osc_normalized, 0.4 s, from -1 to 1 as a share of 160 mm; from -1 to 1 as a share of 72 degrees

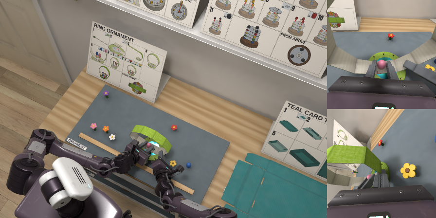R 497 -62 843, 77 48 -42, -1 -66 -76, 1. L 508 13 836, 81 -14 -57, -18 -98 0, 29. Base. Camera -43 -370 2398, 43 23 -87, 46 -89 -1

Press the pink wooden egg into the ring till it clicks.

[0.000, 0.000, 0.000, 0.000, 0.000, 0.000, 0.99, -0.092, 0.011, 0.064, 0.000, 0.004, 0.001, 0.48, 0.000, 0.000, 0.000]
